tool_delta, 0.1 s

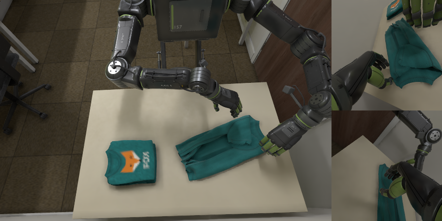R 208 681 334, 9 99 -12, 100 -9 -3, 40, tips 15 19 125, 21 74 125, 4 74 126, -13 75 122, -28 76 109. L 361 704 203, 2 100 -5, 84 1 55, 37, tips 15 -21 124, 21 -73 125, 4 -73 125, -13 -74 122, -28 -76 110. Base. Camera 780, -4 90 44, 100 4 0

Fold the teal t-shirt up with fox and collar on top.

R499523504501500498501t500500500i500500500m500499500r500500500l500499500 L498501502501501504500t500500500i500500500m500500500r500501500l500500500 B500500500
